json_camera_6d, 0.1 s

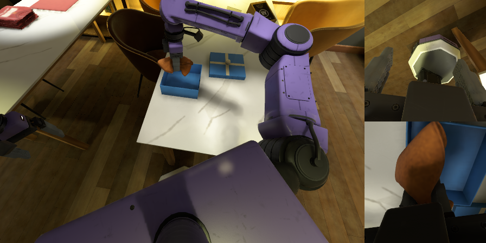R -28 -247 577, 0 45 89, -14 -88 45, 19. L -448 69 415, 0 45 89, 74 -60 30, 94. Base. Head -23 63. Camera 1314, 0 -45 -89
{"right": {"position": [-0.028, -0.247, 0.577], "rotation": [-0.991, 0.120, -0.063, -0.136, -0.882, 0.450], "gripper": 0.019}, "left": {"position": [-0.448, 0.069, 0.415], "rotation": [-0.673, -0.659, 0.337, 0.740, -0.600, 0.304], "gripper": 0.094}, "base": [0.000, 0.000, 0.000], "head": [-0.401, 1.100]}

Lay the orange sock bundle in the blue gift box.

{"right": {"position": [-0.028, -0.246, 0.577], "rotation": [-0.991, 0.122, -0.063, -0.137, -0.882, 0.451], "gripper": 0.017}, "left": {"position": [-0.448, 0.070, 0.415], "rotation": [-0.673, -0.658, 0.337, 0.740, -0.601, 0.303], "gripper": 0.094}, "base": [0.001, 0.000, 0.018], "head": [-0.400, 1.099]}
